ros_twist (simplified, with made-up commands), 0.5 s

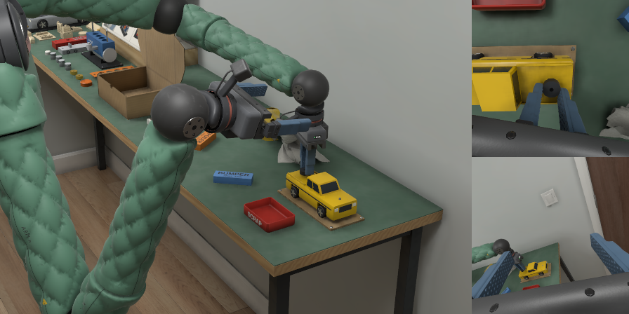R 537 -465 441, 92 33 -20, 29 -93 -21, 110. L 797 -11 76, 1 1 -100, 4 100 1, 23. Base. Camera 71 -1605 935, 29 85 -43, 95 -32 0

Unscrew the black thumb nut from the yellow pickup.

right_twist: {linear: {x: -0.001, y: 0.002, z: 0.001}, angular: {x: 0.00, y: 0.00, z: 0.00}}
right_gripper: {position: 0.110}
left_twist: {linear: {x: 0.000, y: 0.003, z: 0.001}, angular: {x: -0.01, y: 0.00, z: 1.93}}
left_gripper: {position: 0.012}
cmd_vel: {linear: {x: 0.000, y: 0.000}, angular: {z: 0.000}}
